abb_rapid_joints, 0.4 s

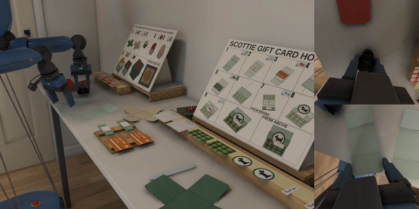R joints -41 -17 109 4 -73 -12, 313 7 41, 20 26 -94, 79 -61 0, 85. L joints -1 -10 103 0 -94 98, 376 212 32, 0 0 -100, 99 12 0, 42. Torso joints 812. Base. Camera 536 -1185 452, 14 93 -35, 99 -15 -1
T_ROB_R: MoveAbsJ [-41.3,-16.8,108.8,3.7,-73.0,-11.7], vmax, fine, tool0;
T_ROB_R: g_MoveTo 85.3;
T_ROB_L: MoveAbsJ [-0.8,-9.6,103.3,0.0,-93.6,97.7], vmax, fine, tool0;
T_ROB_L: g_MoveTo 42.4;
Set_torso [811.8];
Set_base [0.0,0.0,0.0];

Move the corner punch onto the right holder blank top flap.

T_ROB_R: MoveAbsJ [-39.1,-19.6,107.0,8.4,-62.3,-18.8], vmax, fine, tool0;
T_ROB_R: g_MoveTo 81.4;
T_ROB_L: MoveAbsJ [-0.7,-9.4,109.9,0.0,-100.3,97.7], vmax, fine, tool0;
T_ROB_L: g_MoveTo 34.6;
Set_base [0.2,0.0,0.0];
